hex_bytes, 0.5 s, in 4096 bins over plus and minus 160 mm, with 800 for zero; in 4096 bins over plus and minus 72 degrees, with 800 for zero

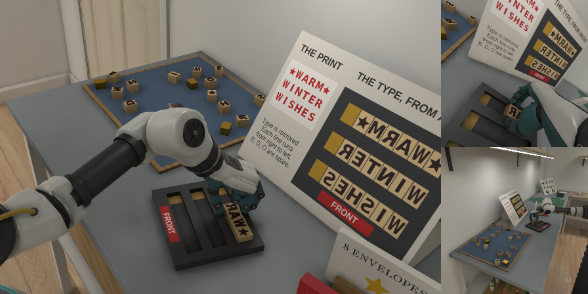R 57 602 615, 1 100 0, 96 -1 29, 30, tips 15 25 124, 24 70 126, 6 71 125, -10 43 56, -22 42 50. Base. Camera 635, 4 60 80, 100 -6 0

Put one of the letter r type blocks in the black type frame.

8667E26DA8068037C9A1E8027E57FD8008008008008008008037F6819800800800800800800
